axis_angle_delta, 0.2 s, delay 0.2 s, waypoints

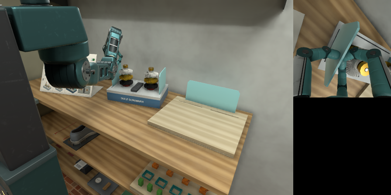R 635 345 1010, 40 4 -91, 24 -97 6, 1, tips 0 -13 136, 6 3 136, -6 3 136. Base. Camera -215 -488 1366, 73 51 -45, 57 -82 0

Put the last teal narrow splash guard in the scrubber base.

position: -0.8 -0.3 -0.4; rotation: -0.29 0.96 -0.03 1.9; gripper: 0.0; thumb: 0.0 1.2 -0.9; index: -1.6 -0.9 -1.5; middle: 1.6 -1.0 -1.5
base: 0.0 0.0 0.0
